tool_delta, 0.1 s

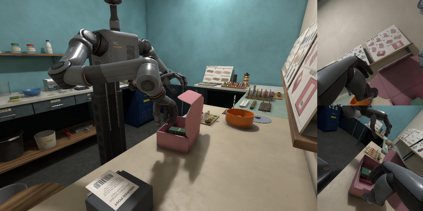R 16 251 585, -3 100 5, 64 -2 77, 36, tips 17 20 124, 26 73 125, 6 73 125, -15 73 121. L 109 153 806, 50 70 -51, -65 69 31, 39, tips 17 -19 124, 26 -74 125, 6 -74 124, -15 -75 121. Base. Camera 1204, 0 30 96, 100 1 0

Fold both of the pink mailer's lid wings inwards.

R490492486498507522501t500500500i500500501m500500500r500500500 L483485500480508494493t500499500i500501500m500501500r500501500 B500500500
